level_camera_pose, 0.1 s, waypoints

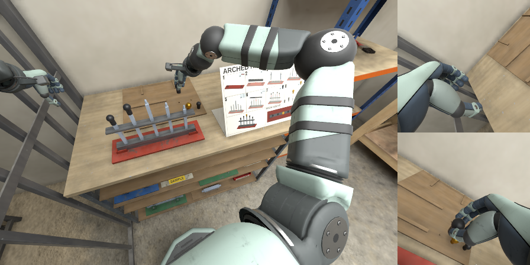R -83 362 526, -34 94 -1, -20 -6 98, 18, tips 13 22 104, 18 53 106, 3 53 105, -10 46 102. L -438 303 383, 0 99 16, 31 15 -94, 46, tips 13 -10 104, 18 -68 105, 3 -68 105, -11 -69 102. Base. Head -30 52. Camera 575, 0 78 62, 100 0 0
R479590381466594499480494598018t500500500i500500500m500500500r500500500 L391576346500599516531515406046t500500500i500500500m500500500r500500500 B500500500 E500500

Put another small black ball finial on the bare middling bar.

R476585371466594494468494594003t502516495i499488496m500495498 Lr500499500 E498500
